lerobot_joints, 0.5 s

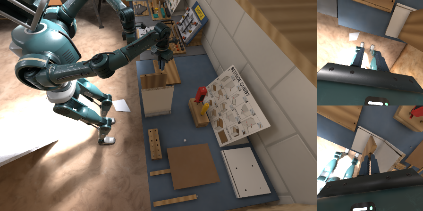R joints 102 12 -87 37 92 -102 -14, 624 -166 1127, 1 -2 -100, 64 -77 2, 6. L joints 126 12 -120 85 -51 76 -121, 471 36 1111, -1 1 -100, 3 -100 -1, 34. Torso joints 433. Base. Camera 508 -777 1712, 9 53 -85, 99 -15 1
{"right_j1.pos": 101.8, "right_j2.pos": 11.7, "right_j3.pos": -87.5, "right_j4.pos": 37.2, "right_j5.pos": 91.9, "right_j6.pos": -102.3, "right_j7.pos": -14.2, "right_grip.pos": 6, "left_j1.pos": 126.4, "left_j2.pos": 11.8, "left_j3.pos": -120.5, "left_j4.pos": 84.6, "left_j5.pos": -51.0, "left_j6.pos": 76.2, "left_j7.pos": -120.5, "left_grip.pos": 31, "t1.pos": 432.6, "forward.pos": 0.0, "left.pos": 0.0, "turn_left.pos": 0.0}

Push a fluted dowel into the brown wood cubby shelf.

{"right_j1.pos": 100.8, "right_j2.pos": 13.1, "right_j3.pos": -87.4, "right_j4.pos": 39.5, "right_j5.pos": 91.6, "right_j6.pos": -101.5, "right_j7.pos": -13.2, "right_grip.pos": 0, "left_j1.pos": 126.4, "left_j2.pos": 11.8, "left_j3.pos": -120.5, "left_j4.pos": 84.7, "left_j5.pos": -51.0, "left_j6.pos": 76.2, "left_j7.pos": -120.5, "left_grip.pos": 31, "t1.pos": 432.6, "forward.pos": 0.0, "left.pos": 0.0, "turn_left.pos": 0.0}
